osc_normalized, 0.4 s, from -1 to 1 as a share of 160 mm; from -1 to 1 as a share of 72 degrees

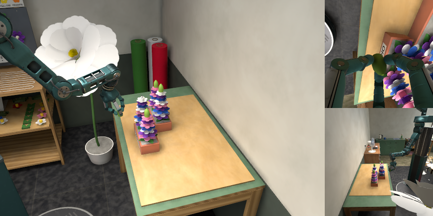R 521 -43 926, 25 -22 -94, 60 -73 33, 22, tips 0 -19 152, 16 10 152, -17 10 152. Base. Camera -191 -1028 1731, 61 57 -55, 68 -73 -1

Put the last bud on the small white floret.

[0.357, -0.032, 0.462, 0.013, 0.003, -0.319, 0.91, 0.000, 0.000, 0.000, 0.000, 0.000, 0.000, 0.000, 0.000, 0.000, 0.000, 0.000, 0.000]
